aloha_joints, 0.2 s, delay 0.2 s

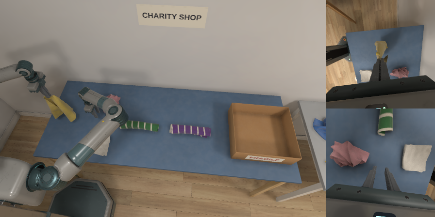R joints 98 38 -109 101 94 -75 -24, 615 -209 946, 0 0 -100, -100 8 0, 32. L joints 105 20 -83 92 104 -101 -13, 598 51 1173, 1 0 -100, 100 6 1, 2. Torso joints 734. Base. Camera -92 -808 2245, 53 7 -85, 11 -99 -2
[1.835, 0.355, -1.451, 1.603, 1.819, -1.767, -0.227, 0.02, 1.717, 0.665, -1.899, 1.760, 1.642, -1.314, -0.421, 0.25, 0.734, 0.000, 0.000, 0.000]

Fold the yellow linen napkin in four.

[1.989, 0.381, -1.489, 1.611, 1.972, -1.775, -0.269, 0.02, 1.716, 0.665, -1.899, 1.760, 1.641, -1.313, -0.421, 0.25, 0.734, 0.000, 0.000, 0.000]
